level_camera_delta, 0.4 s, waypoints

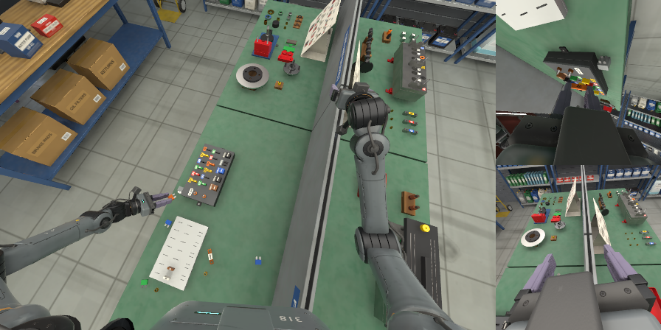R 343 462 450, 23 49 84, 97 -9 -22, 94. L -390 849 157, 69 62 38, -61 21 76, 28. Base. Camera 973, 0 93 36, 100 0 0

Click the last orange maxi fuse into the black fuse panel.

R500500500 L533501559448441479472 B500500500
